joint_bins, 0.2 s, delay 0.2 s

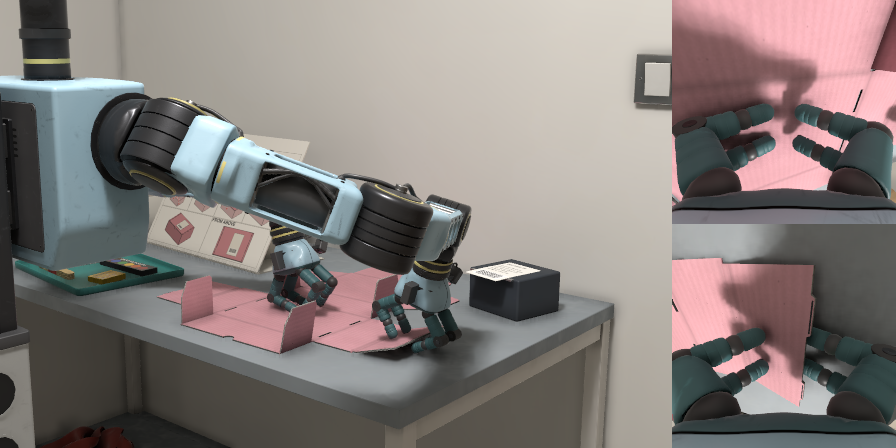R joints 56 54 -67 85 -94 76 -68, 502 -265 2, -2 28 -96, 5 -96 -28, 31, tips 19 -24 109, 19 24 109, -19 24 109, -19 -24 109. L joints 67 15 -84 71 -100 66 -35, 521 -24 0, 3 -33 -94, 5 -94 33, 17, tips 19 17 109, 19 -16 109, -19 -16 109, -19 17 109. Torso joints 648. Base. Camera -595 -1122 485, 72 67 -20, 68 -73 0

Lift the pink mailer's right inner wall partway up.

123 131 138 121 153 128 111 43 128 130 128 128 126 128 128 126 128 128 130 128 128 128 128 128 128 128 128 63 128 128 128 128 128 128 128 128 128 128 128 128 128 128 128 128
